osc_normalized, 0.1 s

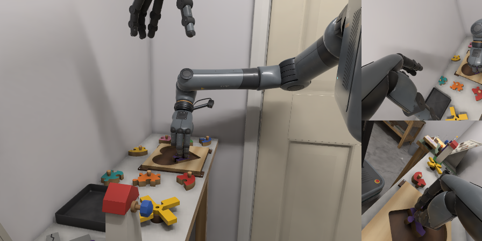R 514 -238 41, -2 11 -99, -26 96 11, 2, tips 17 35 123, 24 53 125, 6 54 125, -14 43 56. L 450 -2 403, 0 0 -100, -96 26 0, 96, tips 17 13 122, 29 -106 123, 6 -107 125, -18 -107 121. Base. Camera 181 509 376, 41 -87 -27, -91 -42 1

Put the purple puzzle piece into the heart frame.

[0.000, 0.000, -0.006, 0.000, 0.000, 0.000, 0.97, -0.003, -0.048, 0.013, 0.000, 0.030, 0.011, 0.000, 0.027, 0.012, 0.000, 0.000, 0.000, 0.000, 0.000, 0.000, 0.000, 0.000, 0.000, -1.00, 0.000, 0.000, 0.000, 0.000, 0.000, 0.000, 0.000, 0.000, 0.000, 0.000, 0.000, 0.000, 0.000, 0.000, 0.000]
